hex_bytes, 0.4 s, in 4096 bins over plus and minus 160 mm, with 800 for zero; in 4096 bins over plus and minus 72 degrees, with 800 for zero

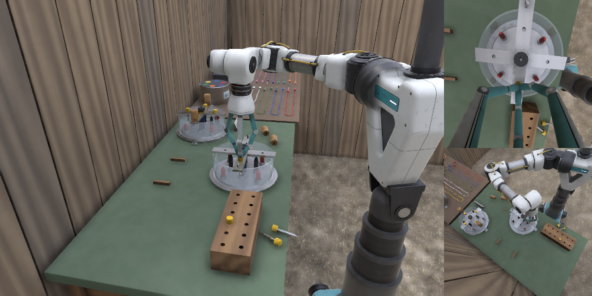R 49 499 940, -1 100 0, 80 1 -60, 0, tips 0 -4 199, 5 3 199, -4 3 199. Base. Camera 625, -1 45 89, 100 2 0

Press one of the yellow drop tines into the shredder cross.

80080182A800800800AF28008767BE7707A578B89A7A778B800800800
